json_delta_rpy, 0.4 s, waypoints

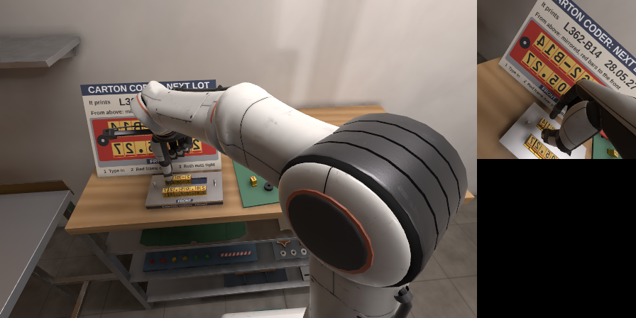R 546 327 75, -12 -1 -99, 98 16 -12, 18, tips 30 32 177, 29 80 178, 9 62 105, -14 57 94, -31 56 87. Base. Camera 24 153 593, 73 -5 -68, -7 -100 0

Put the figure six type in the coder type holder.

{"arm": {"position": {"x": 1.2, "y": -95.4, "z": 20.1}, "rotation": {"roll": 0.2, "pitch": -1.2, "yaw": 24.7}, "thumb": {"thumb_x": -0.4, "thumb_y": 0.6, "thumb_z": 0.2}, "index": {"index_x": 0.0, "index_y": 0.8, "index_z": 0.0}, "middle": {"middle_x": 0.0, "middle_y": -0.7, "middle_z": 0.3}, "ring": {"ring_x": 0.0, "ring_y": 0.0, "ring_z": -0.1}, "little": {"little_x": -0.1, "little_y": -0.3, "little_z": -0.3}}, "base": {"forward": -0.1, "left": 0.0, "turn_left": 0.0}}
